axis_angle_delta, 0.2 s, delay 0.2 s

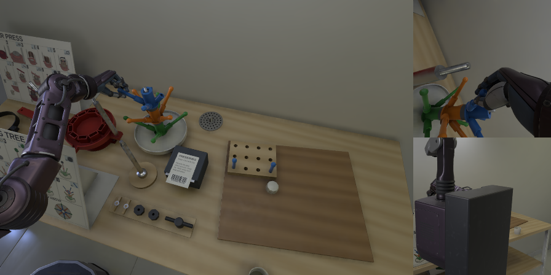R 654 -488 248, 17 -51 -84, 98 -2 21, 4, tips 13 31 105, 20 45 105, 5 48 106, -9 36 47, -19 35 42. Base. Camera 141 -792 747, 56 6 -83, 3 -100 -5

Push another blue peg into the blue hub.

position: 0.1 -0.7 -0.7; rotation: -0.15 -0.20 -0.97 0.1; gripper: 0.0; thumb: 0.0 1.2 -0.4; index: 0.0 -0.2 0.0; middle: 0.1 -1.1 -0.6; ring: 0.0 0.0 0.0; little: 0.0 0.0 0.0
base: 0.0 0.0 0.0
